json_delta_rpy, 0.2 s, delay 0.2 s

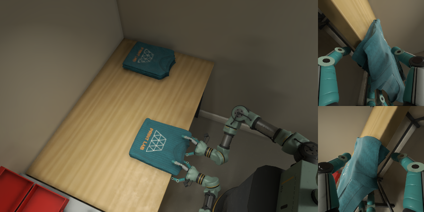R 626 -187 -20, 97 -14 -18, -18 2 -98, 106, tips 0 -61 147, 53 30 147, -53 31 147. L 625 -15 -18, 98 -13 -17, 17 -2 98, 106, tips 0 61 146, 53 -31 147, -53 -31 147. Base. Camera 517 396 1297, 23 -49 -84, -92 -39 -3

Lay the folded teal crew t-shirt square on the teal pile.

{"right": {"grip": 0.75}, "left": {"position": {"x": -0.6, "y": 1.0, "z": 0.3}}}
